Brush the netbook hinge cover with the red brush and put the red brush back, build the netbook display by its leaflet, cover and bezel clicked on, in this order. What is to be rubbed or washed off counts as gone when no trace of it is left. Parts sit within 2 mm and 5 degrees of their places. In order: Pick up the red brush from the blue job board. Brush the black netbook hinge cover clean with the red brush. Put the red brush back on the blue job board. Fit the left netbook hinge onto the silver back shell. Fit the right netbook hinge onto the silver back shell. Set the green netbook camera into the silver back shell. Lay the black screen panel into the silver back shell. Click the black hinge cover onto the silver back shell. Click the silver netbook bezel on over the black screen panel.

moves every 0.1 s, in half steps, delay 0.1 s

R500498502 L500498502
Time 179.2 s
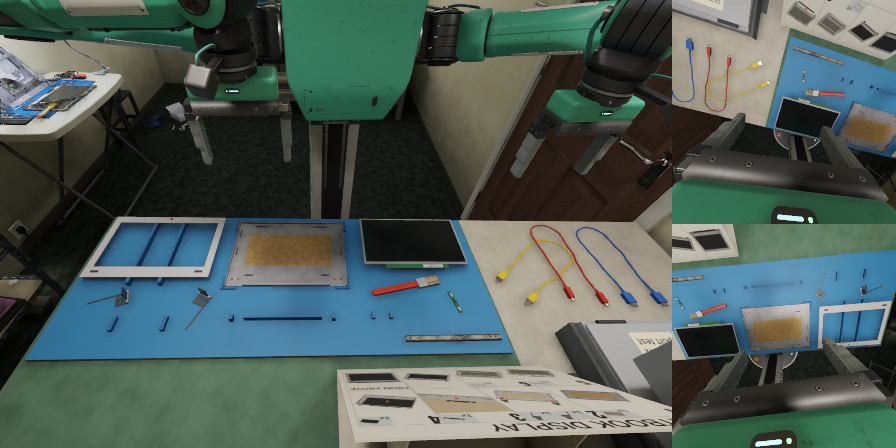C546 R465572349500600500401500489110e381530387 L591575350500600500401500488110e653534420

B496497500
B485490500
B473481500
B466476499
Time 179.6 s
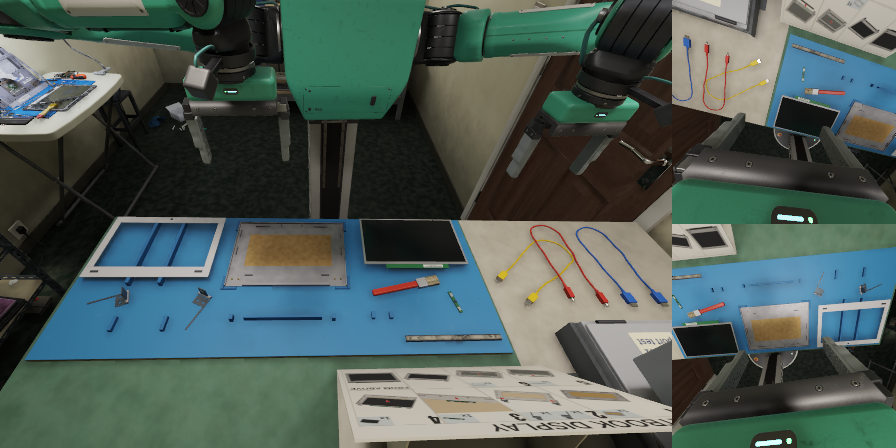C546 R462572353500600500401500489110e376530393 L588576354499600500401499488110e648534425

B467477499
B475483499
hold
hold
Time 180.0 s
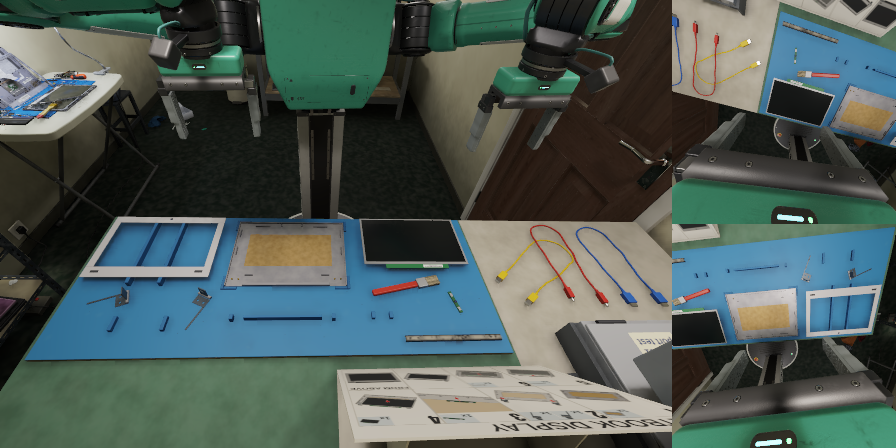C546 R450571366501600499401501489110e368531402 L576574366501600499401500488110e639534434

hold
hold
hold
hold
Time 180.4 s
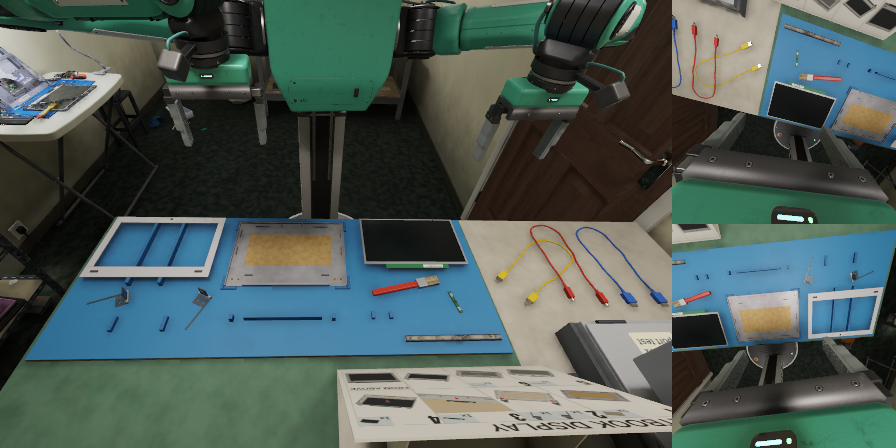C546 R453572363500600500401500489110e368530402 L579576364500600500401500488110e640534434

hold
hold
hold
hold
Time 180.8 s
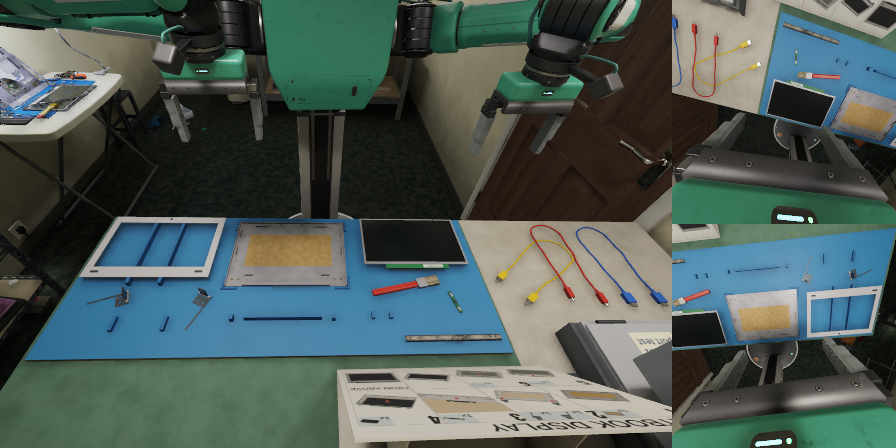C546 R452572364500600500401500489110e368531402 L578576364500600500401500488110e640534434

R499500504 L499498504500498500500
R505508497498500498500 L495502503500488498500
R516522485499500494460 L492510500501476496460
R530544466501502488460 L491518496499466496460
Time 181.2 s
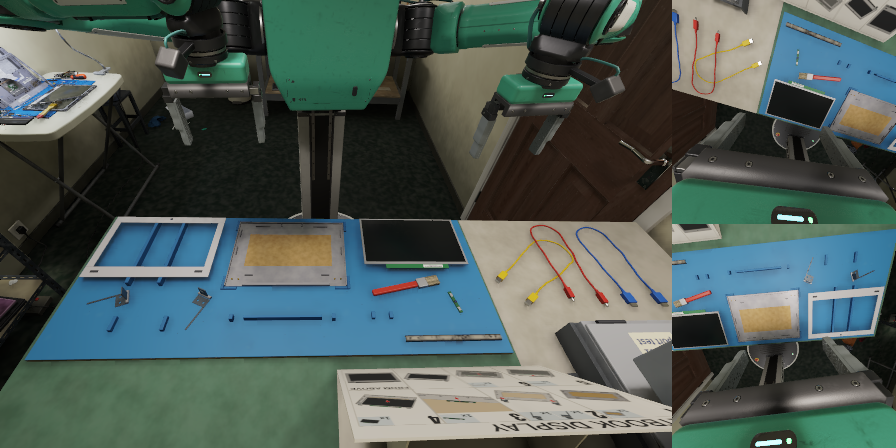C546 R454574362502600500401502489102e369532401 L578577364501600500402501479110e639534433

R544562451502504482460 L489522493499456494460
R554576443501502480460 L487526495500446492460
R559584438499502477460e531546464 L483530494500438492468e479494475
R562588434499504475460e535550463 L483532494498434491500e479492475
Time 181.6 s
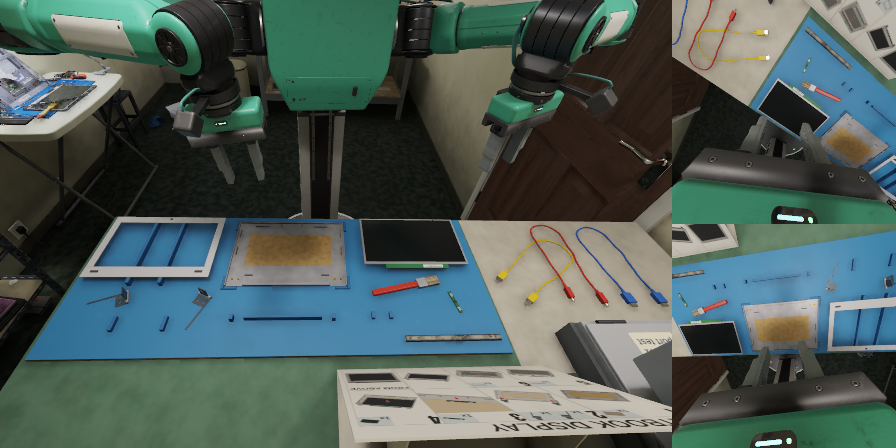C546 R465590350516599501402516491022e374540394 L575583362506600502417506444038e636534429

R562586434499504475500e537558463 L483530494496432489500
R562588434499504475500e541560464 L483532494494432488500
R563588432499502475500 L483534492494432488500
R563586432501502476500 L483532492492432488500
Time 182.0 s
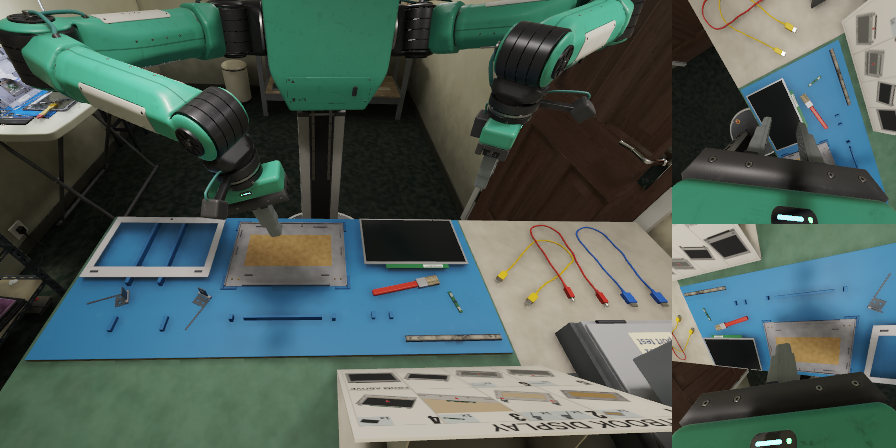C546 R478608335533594501406533493000e382552387 L571590360513599503455509411038e632533423

R563586432501504476500 L483532494491432488500
R563586432499504475500 L483532494490434490500
R562584434499504475500 L483532494488434489500
R557578439499504477500 L483532492489434487500e466498468
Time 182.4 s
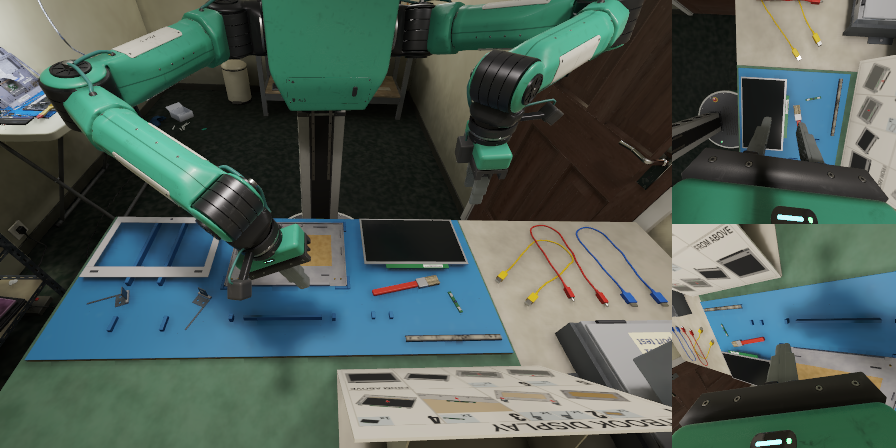C546 R491627321548587502413549496000e394568381 L568597358519598504503504400038e627534418

R549570446501504480500 L483534492487432487500
R536550461500502484500 L481532494485434486500
R524530477498502489500 L481532494485434486500
R512510491 L483530494484434488500
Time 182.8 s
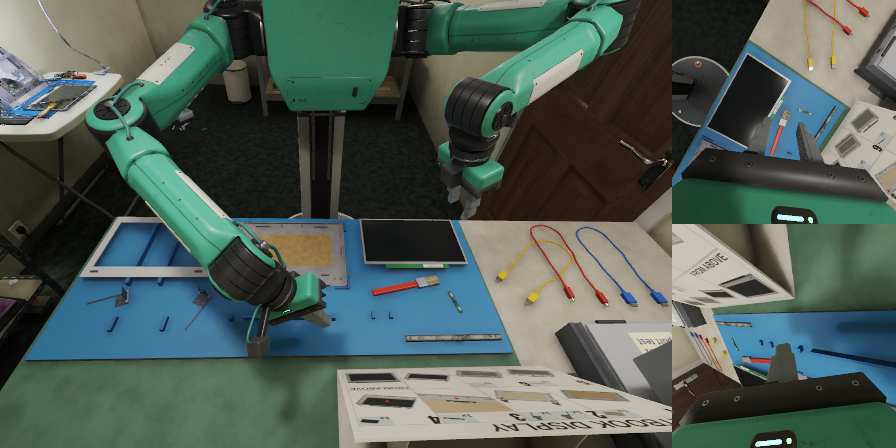C546 R499638311558581502419558498000e404579379 L564605356527596506550492414038e620534412

R502502498 L483532494482434488500
L483532494481436485500
L483532492481436485500e458506468
L483532492479436485500
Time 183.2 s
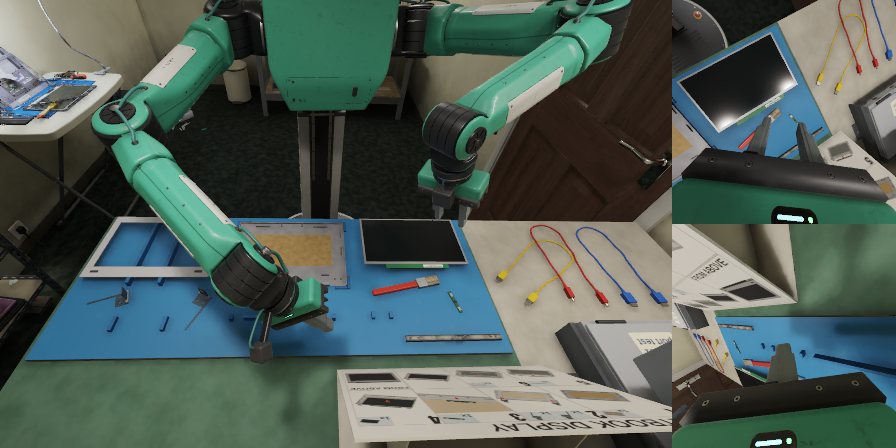C546 R499639311559581501419559498000e405579379 L561612354533594508582476448038e613535406

L481532492479436485500
L483532494477436484500
L483532492475438484500
L483532494475438484500
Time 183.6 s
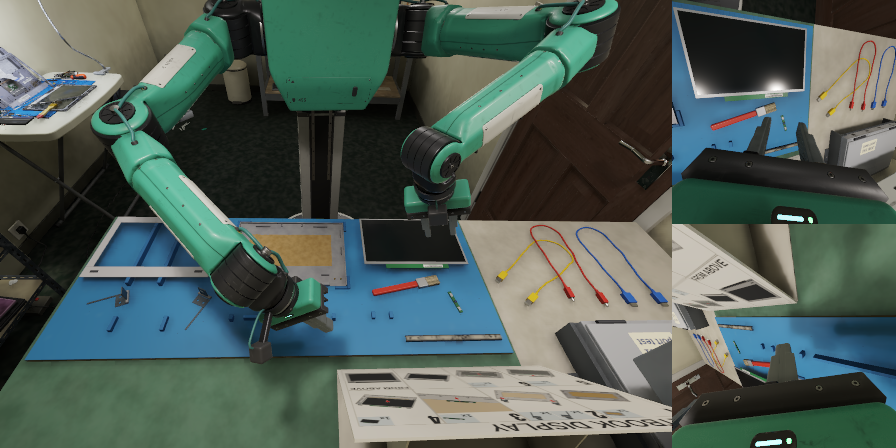C546 R499639311559581501419559498000e405579379 L557619352539592509592461495038e606538401

L483532494475438484500
L483532492473438484500
L483532492471440483500
L483532492471440483500e454516477
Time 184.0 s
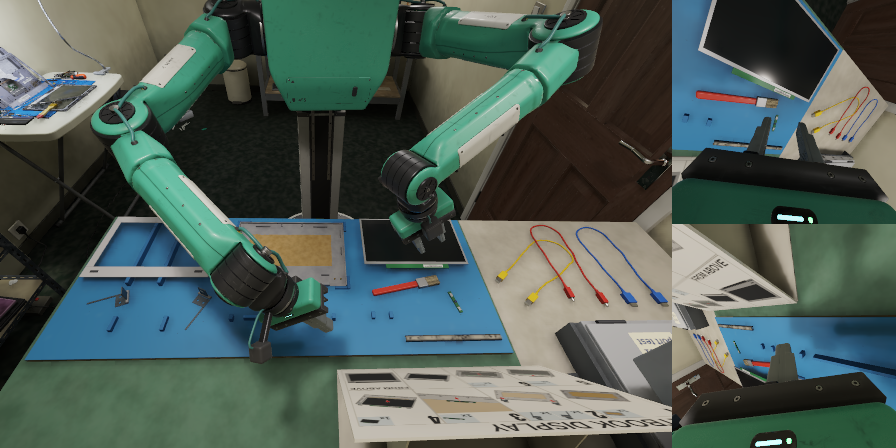C546 R499639311559581501419559498000e405579379 L553626350545588511578455543038e598542396

L483532492469440483500
L483532492469442483500
L483532494467442482500
R502498502 L483532494467442482500
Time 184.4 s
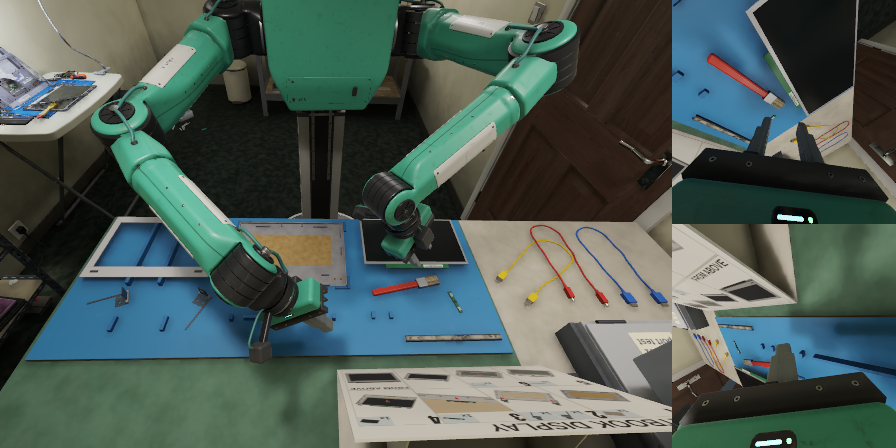C546 R499639311559581501419559498000e405579379 L550634348551585512545461580038e589545392

L483532492467442482500
L483530492465444482500
L485530495465446482500
L487526495467454484500
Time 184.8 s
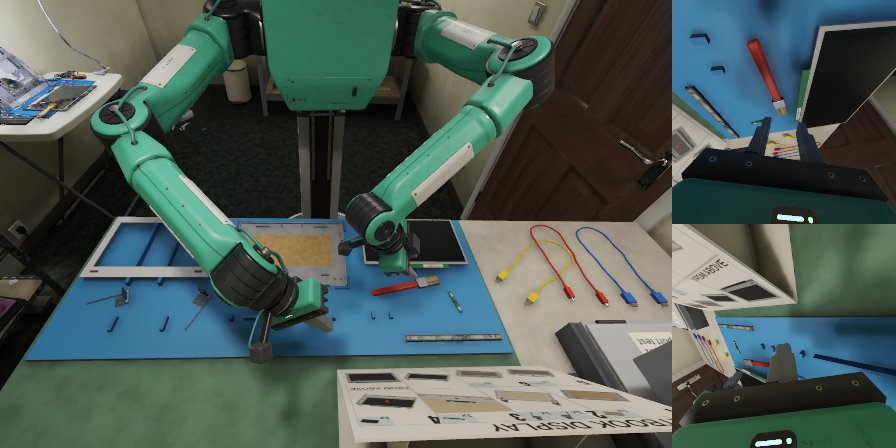C546 R499639311559581501419559498000e405579379 L546640346556582514508478597038e582550390

L489522495472462488500
L491518496477468491500
L495514497483476492500
L498506500491486496500
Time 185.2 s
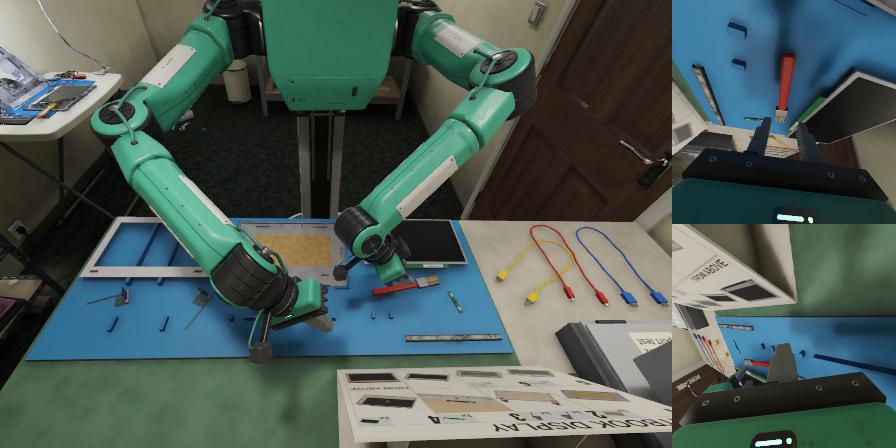C546 R499639311559581501419559498000e405579379 L544645345559579515478498598038e574555388

L500500502497496497500
hold
hold
hold
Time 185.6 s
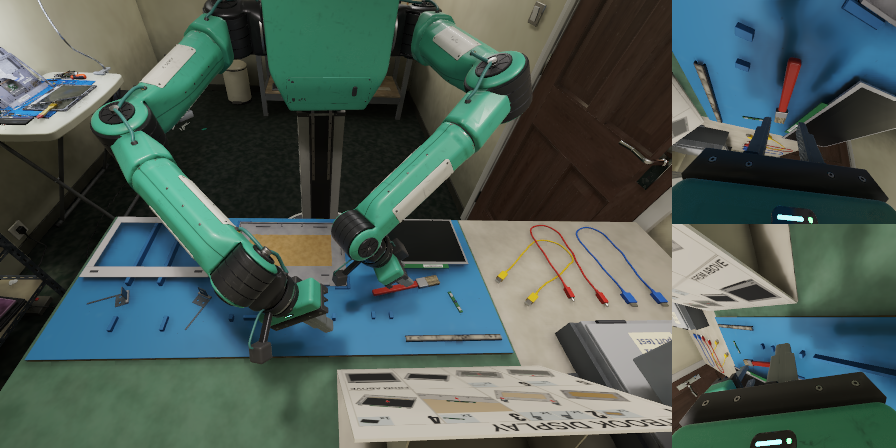C546 R499639311559581501419559498000e405579379 L544645345560578515476500597038e574555388

hold
R501496504 L502496502
L503496505
hold
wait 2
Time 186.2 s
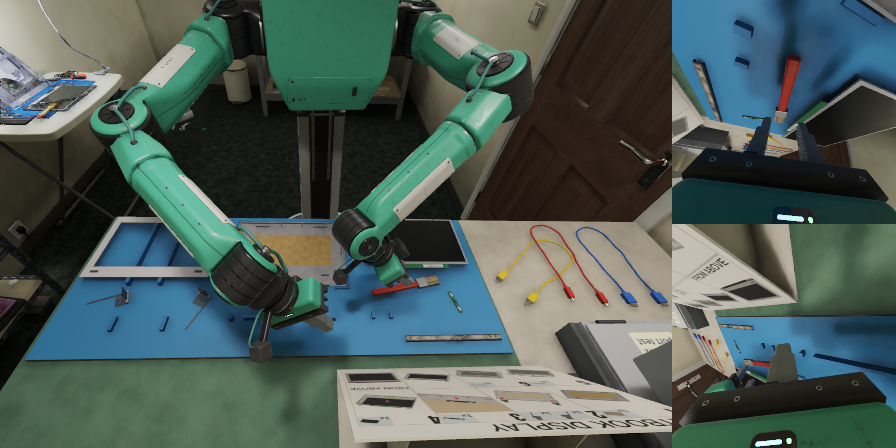C546 R499639311559581501419559498000e405579379 L544645345560579515476500597038e574555388

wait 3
R511496505 L511502505
R524496503 L527506508
R544498504 L547512511498500502500
R563498504 L559516511
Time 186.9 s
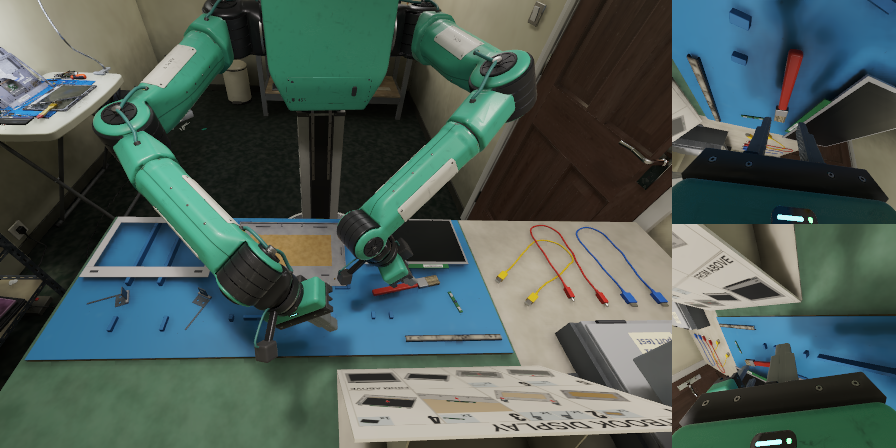C546 R504639311559581501419559498000e408579378 L549647346560579514476500597038e578555388

R573498504 L555518510
R571498504 L543520510
R551498503e551498491 L525528508
R530496503 L513536505
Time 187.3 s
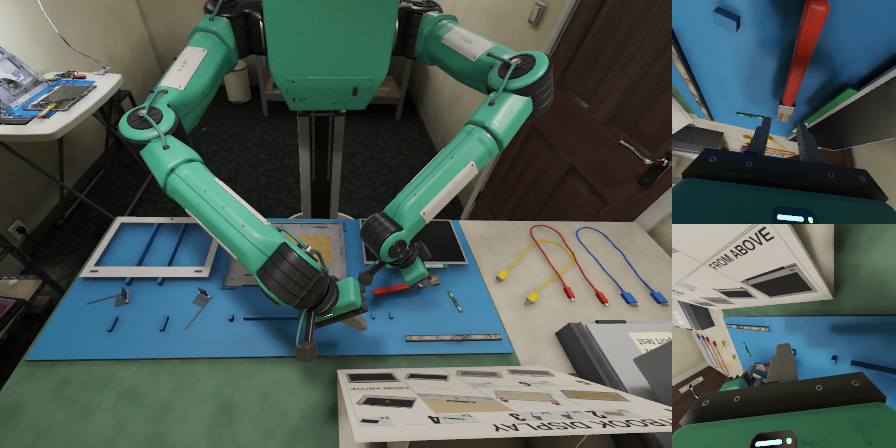C546 R518639312558581502419558498000e420579376 L558652347560579514476501597038e585556390

R512496503 L503534503
L500528502
R499498504 L498514502
Le498518500
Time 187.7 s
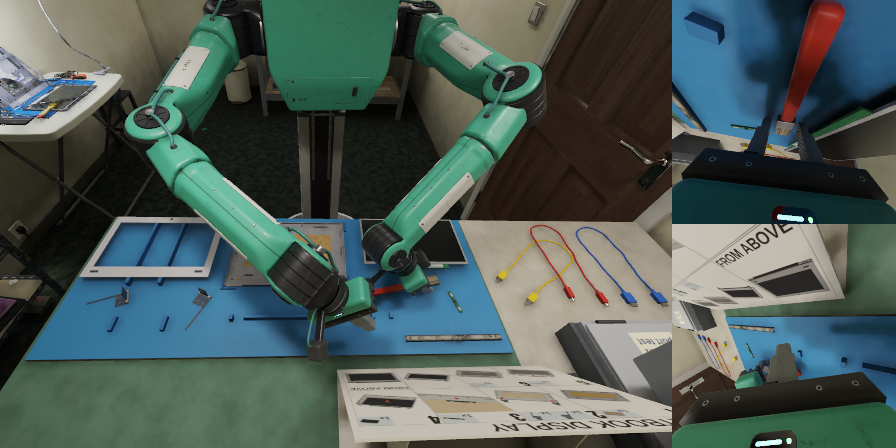C546 R519639312559581501419559498000e421579375 L559657347560579514476501597038e584560390

hold
hold
hold
L502502502500500502462
hold
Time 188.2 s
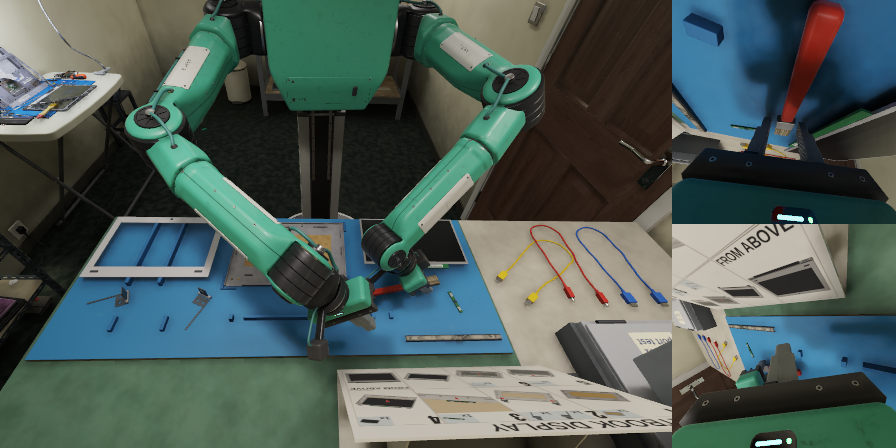C546 R520639312559581501419559498000e421579375 L559657347560579514476501597037e585561390

hold
hold
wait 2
R512500503 L502488502
R524502503 L502472502500502500500
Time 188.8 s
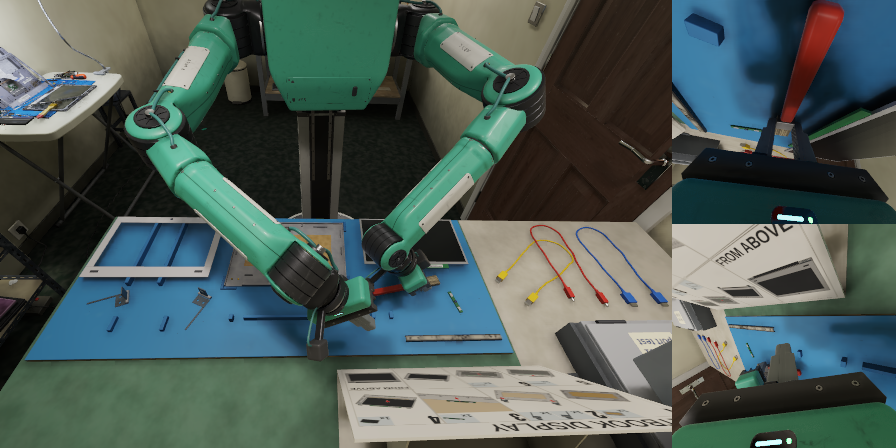C546 R520639312559581501419559498000e422579375 L559657347560579514477501597024e585561390

R546504504 L504444499503508503500
R565504504 L509430496511514507500
R572504506 L516442485519530515500
R567506505 L523468479528544521500
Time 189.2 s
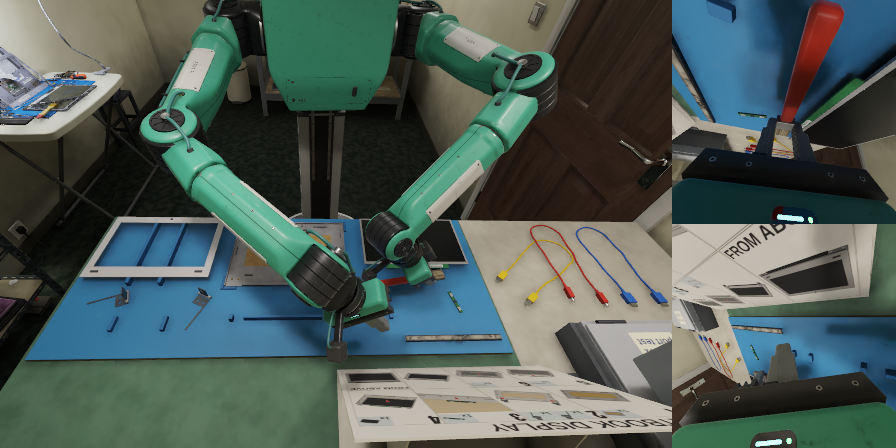C546 R531640312559581502419559498000e433580375 L560646346558581513485495599024e590553392

R549510503 L526488475532552522500
R530510503 L525494473530554523500
R514512501 L522498474528556523500
R505514503 L524498475526556522500
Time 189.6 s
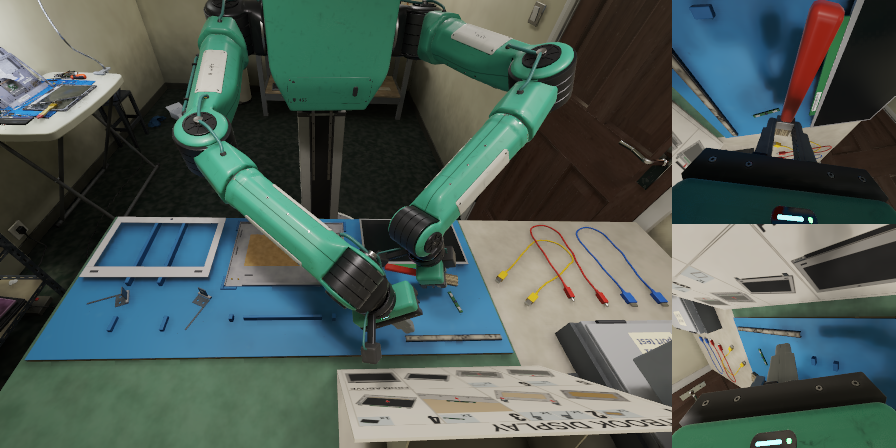C546 R540643312559581502419559498000e442582375 L566644340549587512525474593024e597553394

L524498475526558522500
R497502503 L525498473524560522500
L524500475522560521500
L524500475520560521500
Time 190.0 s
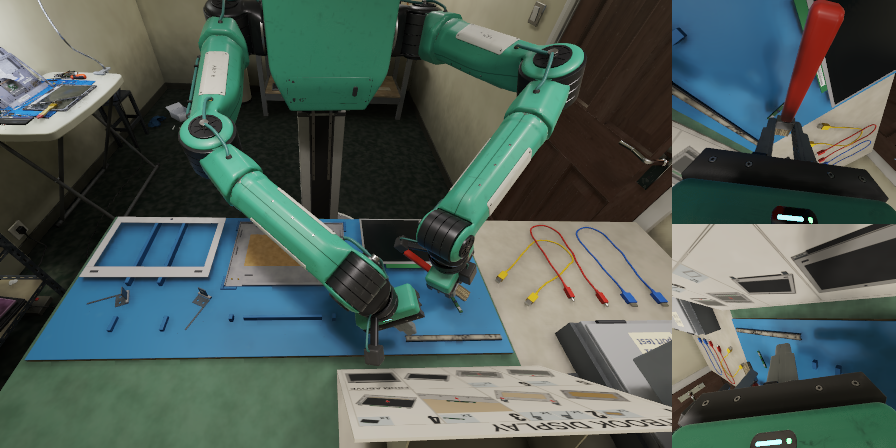C546 R541644312559581501419559498000e442583376 L571644334539592510565465568024e602554397

L522498474519562523500e511508505
L525498473518562520500
L523496472514562520500
L522498474514564522500
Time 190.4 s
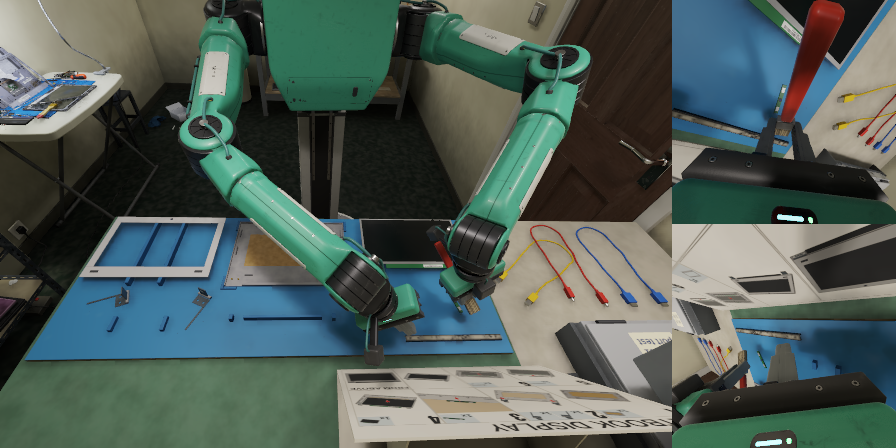C546 R541645312559581501419559498000e442583376 L577644328528596508592471527024e606555398

L524496475512564521500
L524498475510564519500
L524498475508564518500
L524498475506564518500
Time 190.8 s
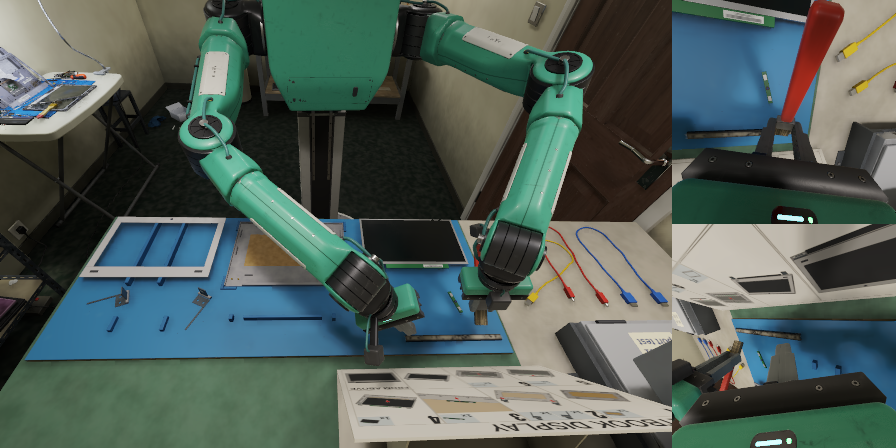C546 R541644312559581501419559498000e442583376 L582644322517598506597484480024e609559400

L523496472504564519500
L522496474502566519500
L524496475500566518500
L522496474498566516500
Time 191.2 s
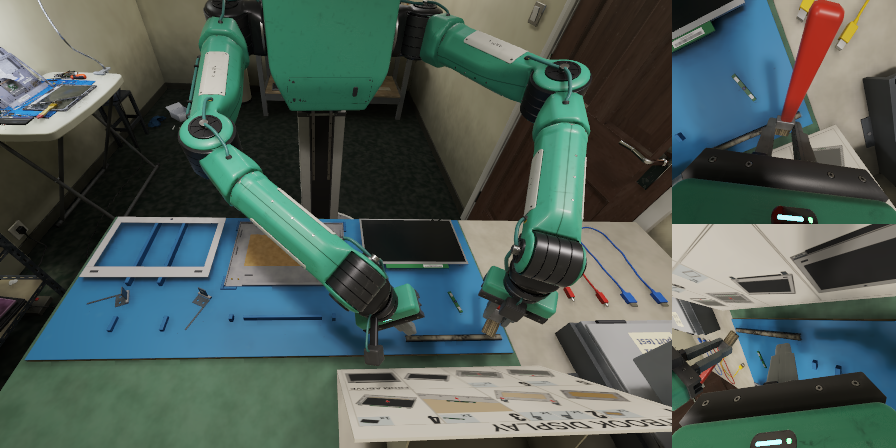C546 R541645312559581501419559498000e442583376 L587644316506600503577498437024e610563401

L522498474496566516500
L523496472495566515500
L522496474493564515500
L520496476493562515500
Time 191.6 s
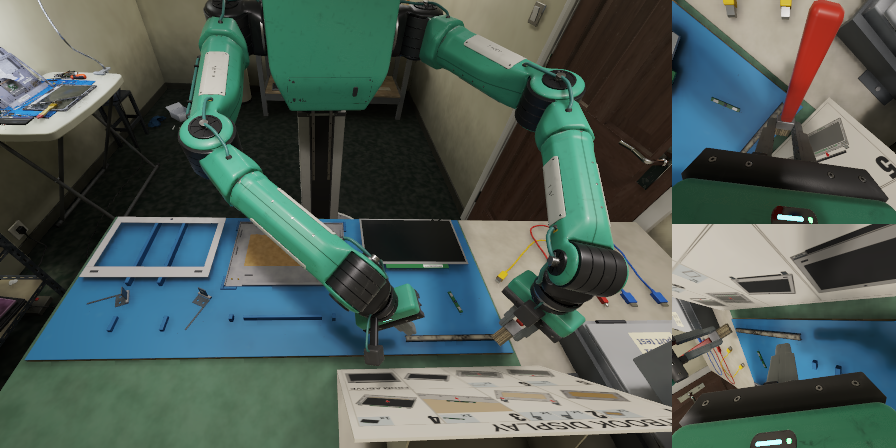C546 R541645312559581501419559498000e442583376 L593644310495600501539503408024e608567400

L519500480493552513500
L514504485491540510500
L506512493495524505500
L502520500498512502500
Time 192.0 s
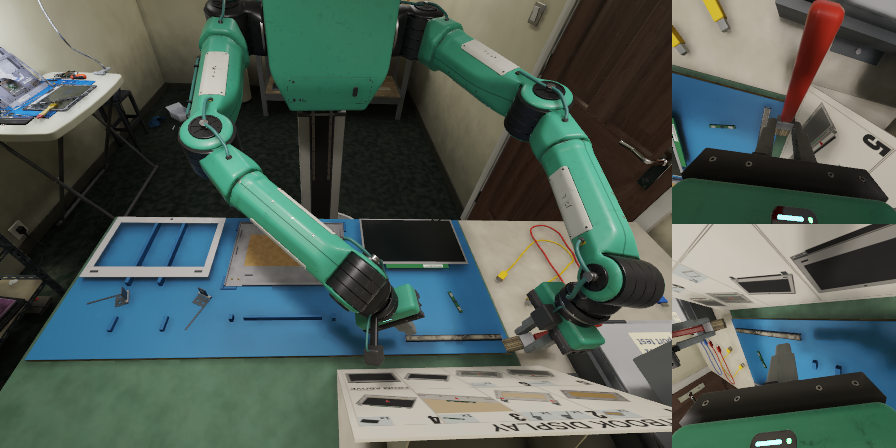C546 R541645312559581501419559498000e442583376 L597645306486599499506500400024e604571398

L497514503
hold
hold
hold
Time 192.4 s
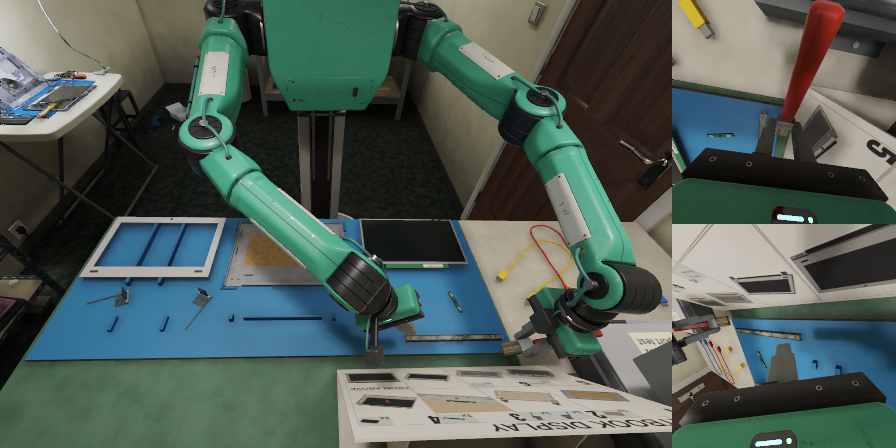C546 R541644312559581501419559498000e442583376 L597648305486599499502500400024e602573398

L499498504
R498498502
hold
L497496505
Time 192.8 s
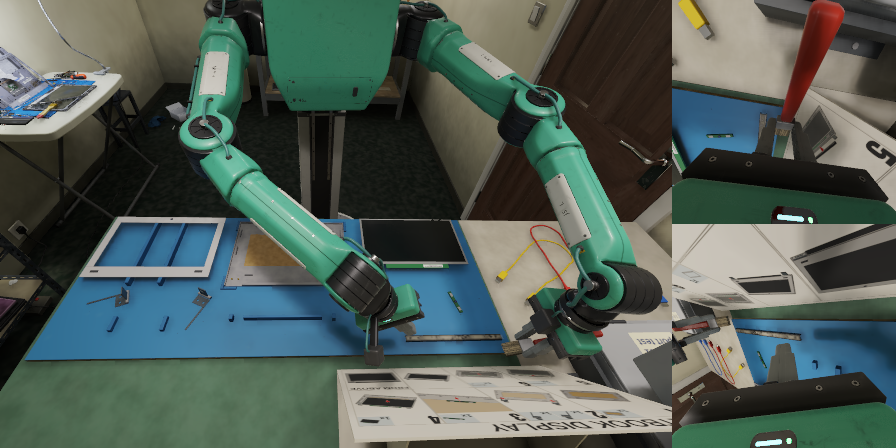C546 R541645312559581501419559498000e442583376 L597648305486599499503500400024e602573398

hold
hold
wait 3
L494496507
L492494506
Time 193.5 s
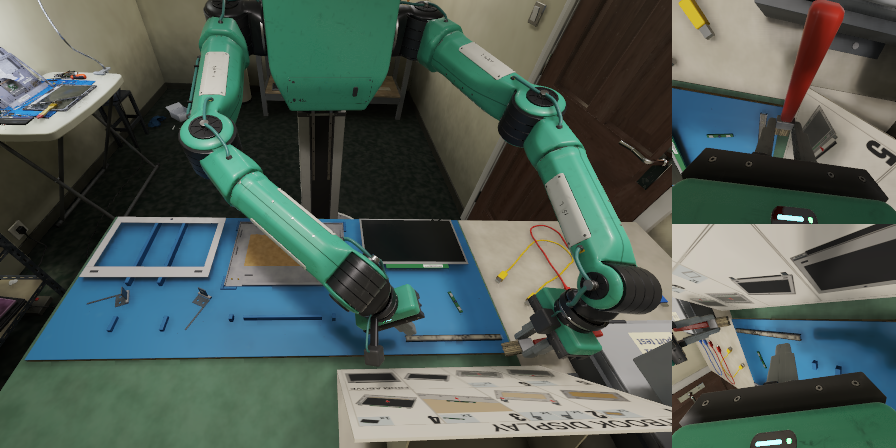C546 R541645312559581501419559498000e442583376 L597648305486599499503500400024e603573398

hold
hold
R497500503
R501510504
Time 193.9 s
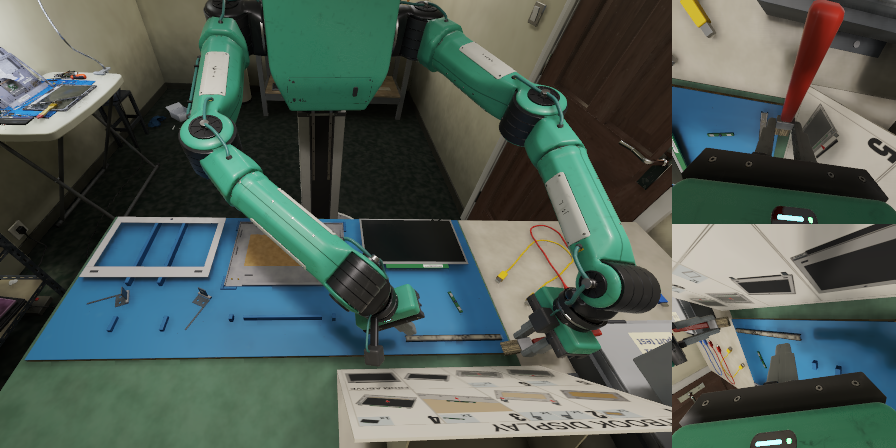C546 R541645312559581501419559498000e442583376 L597648306486599499503500400024e603572398

R507524506
R511540507
R513548507
R507544506
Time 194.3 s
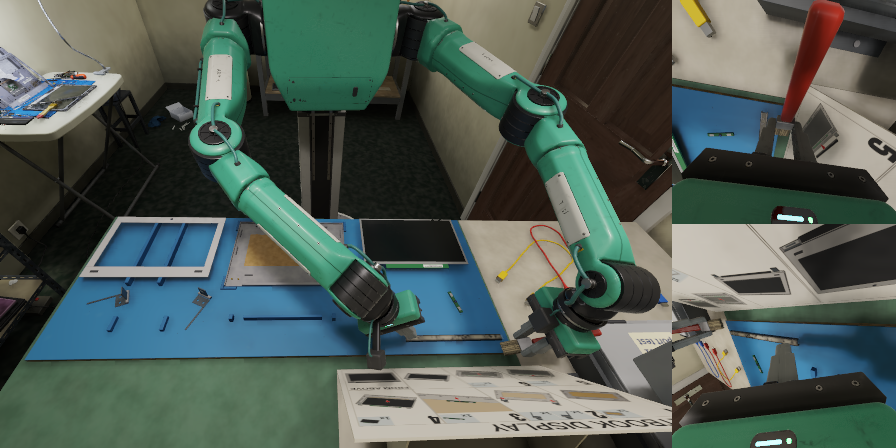C546 R543653312559581502419559498000e447587378 L597648306486599499503500400024e603572398

R501534504
R500522502
R502522502
R502522502
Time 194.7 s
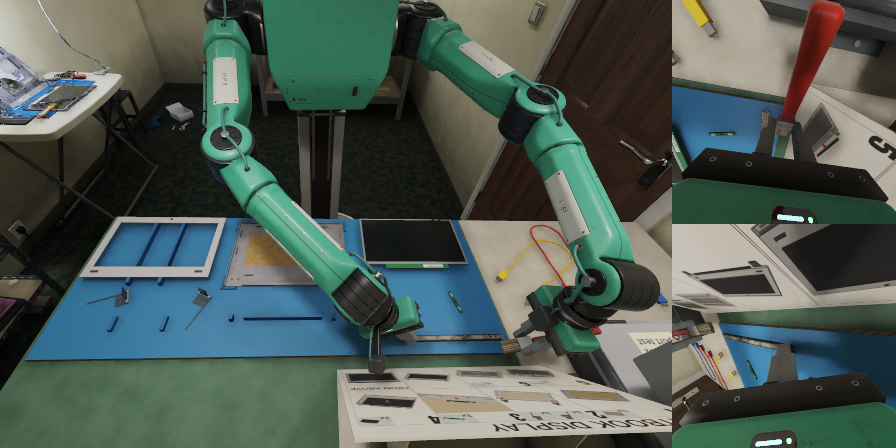C546 R544656313559580501420559498000e450589379 L596647306486599499502499400024e603572398

hold
hold
hold
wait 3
L506502512
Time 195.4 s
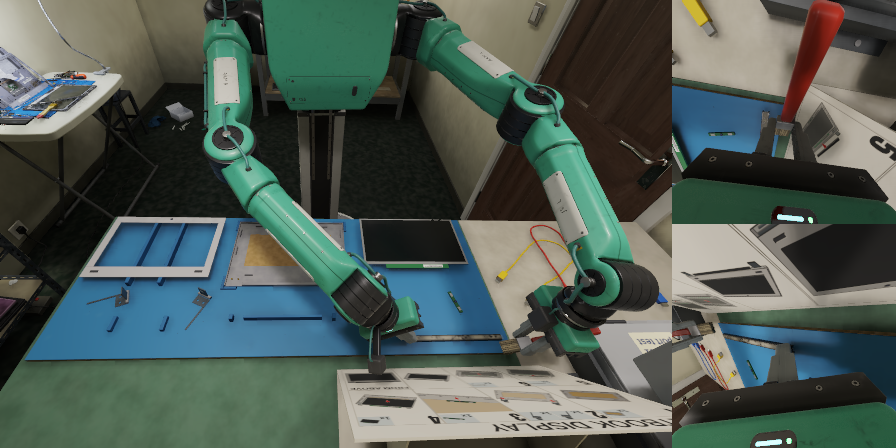C546 R544656313559580502420559498000e450590379 L596647306486599499503500400024e602573398

L513504525
L519504535500498500500
L521504535
L516512528
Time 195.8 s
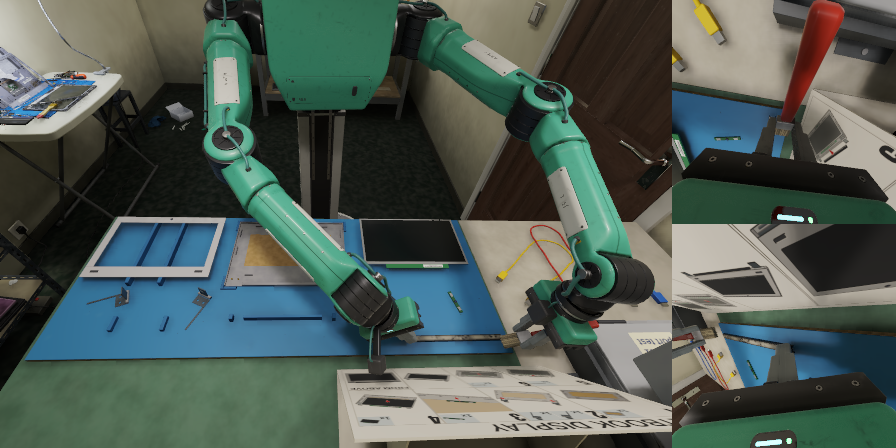C546 R544656313559580502420559498000e450590379 L599648311486599499503499400024e612571403

L510518519
L504522509502500498500
L500520502
L498512502
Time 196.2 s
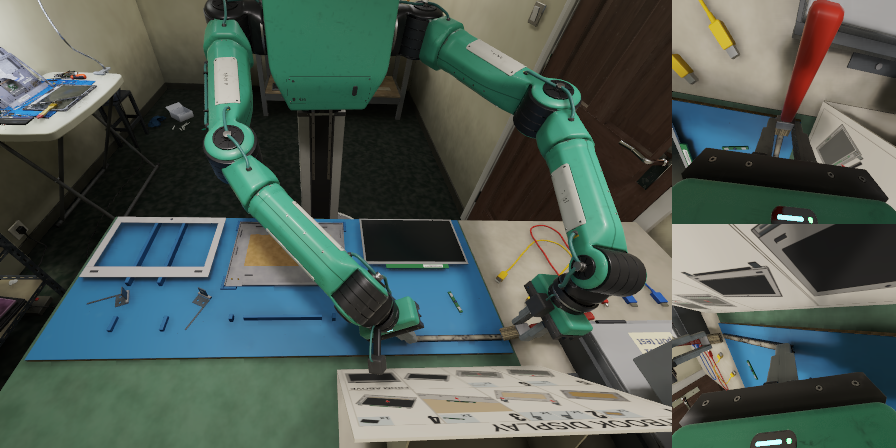C546 R544656313559580501420559498000e450590379 L601652315486599500503500400024e614573405

hold
hold
L490508500
L480510499
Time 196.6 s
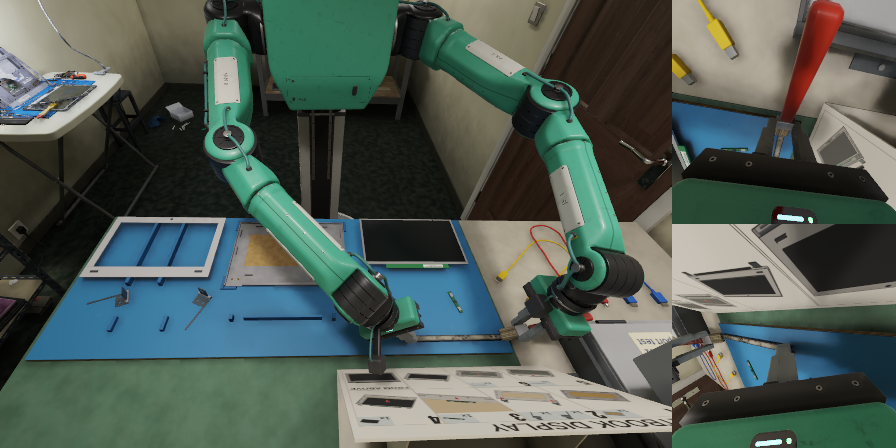C546 R544656313559580501420559498000e450590379 L601652315486599499504500400024e614573405

L467510499
L461510499502502502500
L457510500e484500490
L459510501502500502500
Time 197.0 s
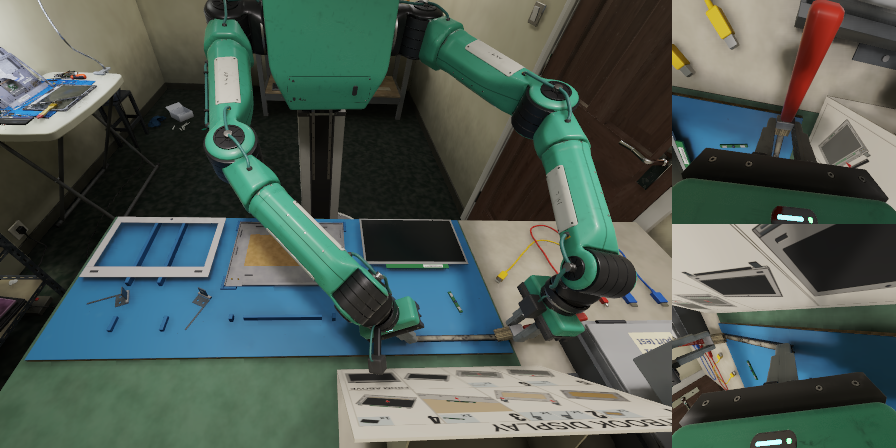C546 R544656313559580501420559498000e450590379 L597652314486599499504500400024e613572404

L459510501502500502500
L459510501
L459510501502502502500
L459510501
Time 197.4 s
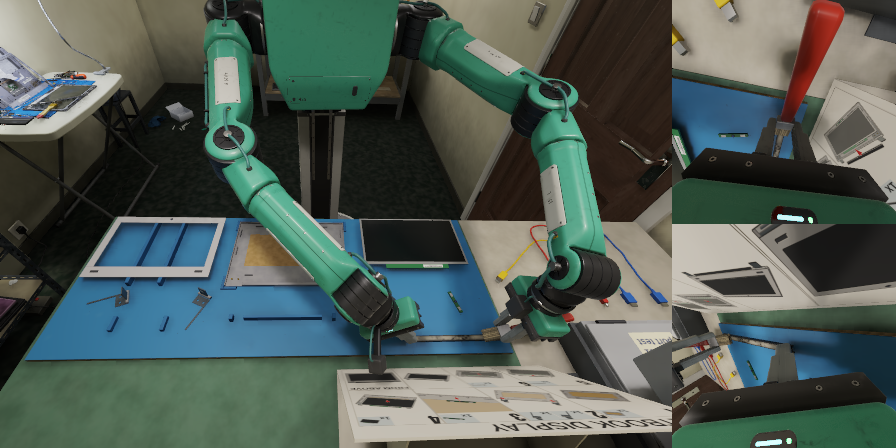C546 R544656313559580501420559498000e450590379 L590652314485599499504500400024e612572403

L459510501
L459510501502502502500
L459510501
L461510501502500502500
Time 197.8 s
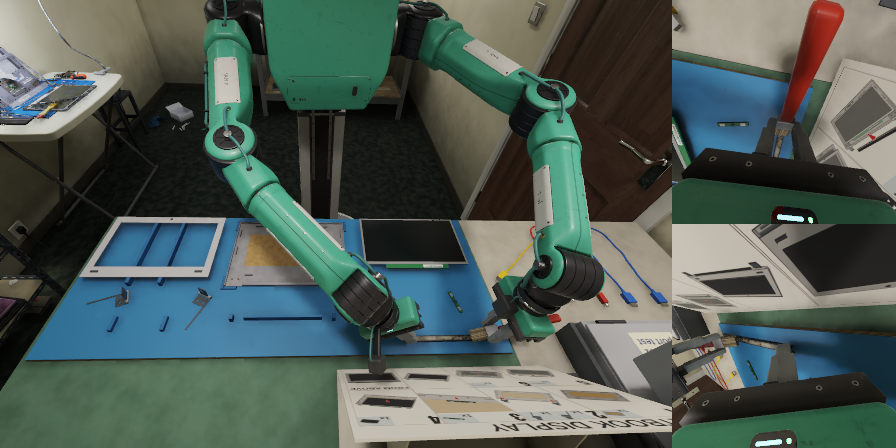C546 R544656312559580501420559498000e450590379 L583652314484599499504500400024e610572402

L461510501
L461510501
L459510501502502502500
L459510501
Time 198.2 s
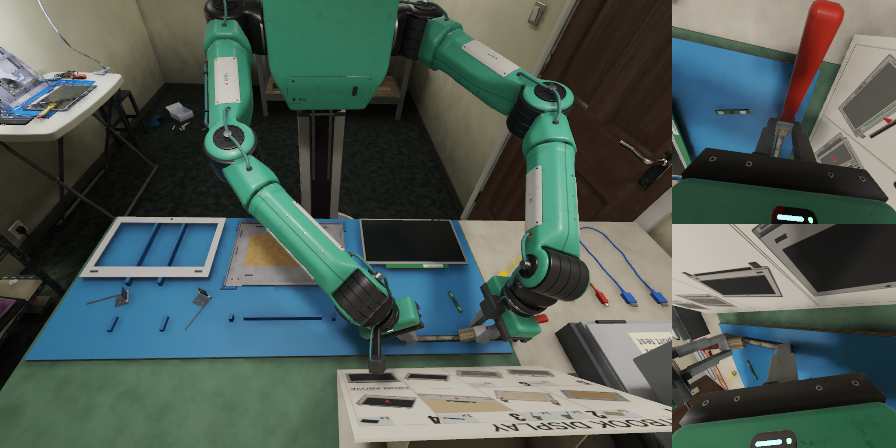C546 R544656312559580501420559498000e450590379 L577652314483599499504500400024e608572401

L461510499
L461510499500502502500
L461510501
L463510502502500502500
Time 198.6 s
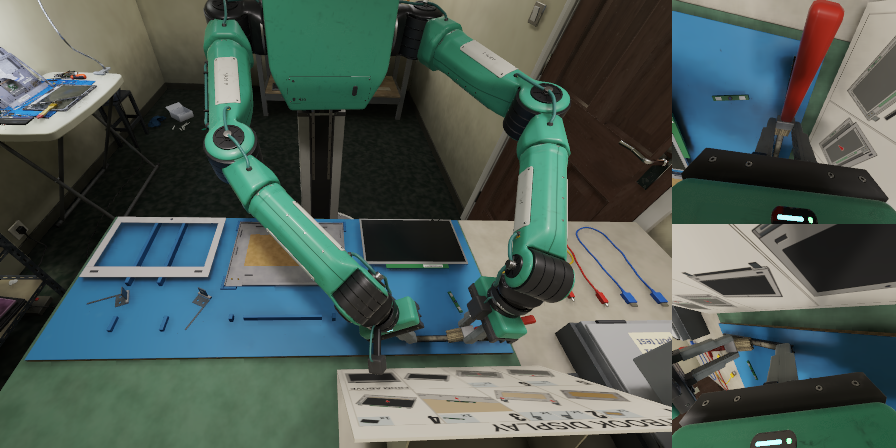C546 R544656312559580501420559498000e450590379 L570652313482598499504499400024e606572400

L463510502
L463510502
L463510502
L463510500502502502500
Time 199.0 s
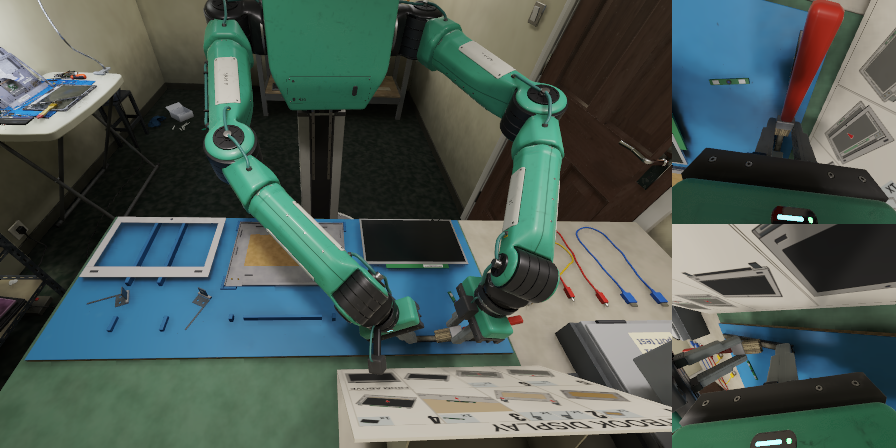C546 R544656312559580501420559498000e450590379 L564652313482598499504500400024e603573398

L463510500
L465510500
L465510502
L465510502
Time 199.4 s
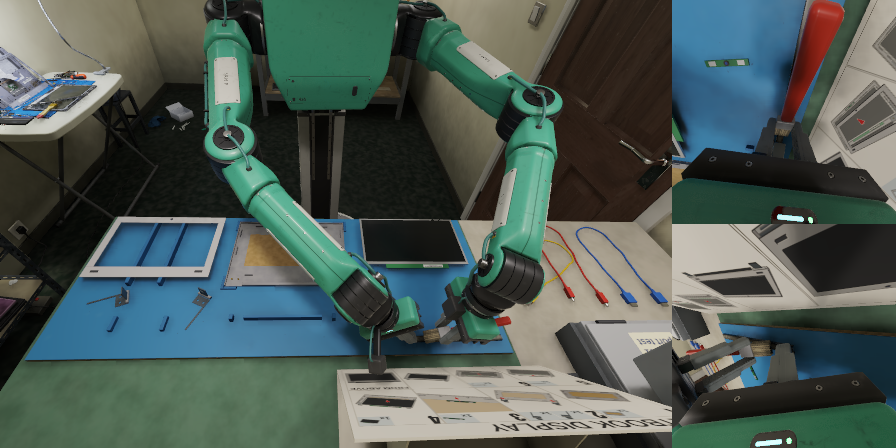C546 R544656312559580501420559498000e450590379 L558653313481598499504500400024e601573397

L467510503
L471508502502500502500
L479496501
L487484501
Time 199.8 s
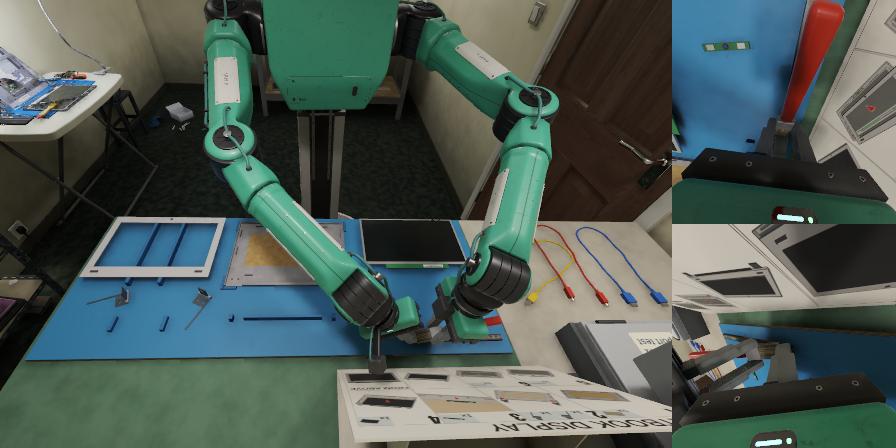C546 R544656312559580501420559498000e450590379 L555652313481598499504500400024e599573396

L502478502501502504500
L524474503499502504500
L555478502
L579486504500500498500
